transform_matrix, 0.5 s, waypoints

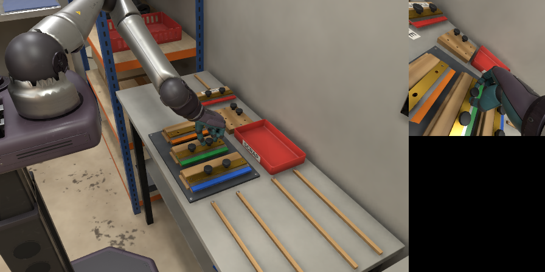R 466 -7 904, 0 0 -100, 100 0 0, 15, tips 15 25 125, 15 66 125, 6 45 69, -10 42 62, -22 41 55. Base. Camera 76 -731 1552, 36 71 -61, 89 -46 0
matrix: 0.000 1.000 -0.002 0.466 1.000 0.000 -0.001 -0.007 -0.001 -0.002 -1.000 0.904; gripper: 0.015; thumb: 0.015 0.025 0.125; index: 0.015 0.066 0.125; middle: 0.006 0.045 0.069; ring: -0.010 0.042 0.062; little: -0.022 0.041 0.055
base: 0.000 0.000 0.000

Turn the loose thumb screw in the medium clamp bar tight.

matrix: 0.001 1.000 -0.002 0.466 1.000 -0.001 -0.001 -0.007 -0.001 -0.002 -1.000 0.904; gripper: 0.003; thumb: -0.001 0.035 0.124; index: 0.031 0.057 0.124; middle: 0.006 0.045 0.068
